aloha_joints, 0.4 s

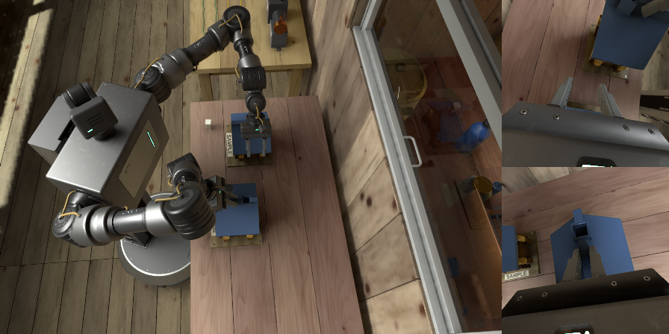R joints 118 -8 -112 132 -69 -27 28, 435 15 214, 55 21 -81, 36 -93 0, 17. L joints 104 62 -107 129 -47 4 -91, 456 230 204, 20 -54 -82, -94 -35 1, 47. Torso joints 763. Base. Camera 617 -417 1428, -12 43 -90, 96 29 1
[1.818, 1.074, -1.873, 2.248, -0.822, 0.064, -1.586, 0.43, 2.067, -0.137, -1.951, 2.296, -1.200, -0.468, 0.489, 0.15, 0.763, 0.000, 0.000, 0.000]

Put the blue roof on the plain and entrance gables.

[1.818, 1.076, -1.873, 2.248, -0.822, 0.065, -1.588, 0.43, 2.022, -0.157, -1.991, 2.298, -1.209, -0.532, 0.502, 0.00, 0.763, 0.000, 0.000, 0.000]
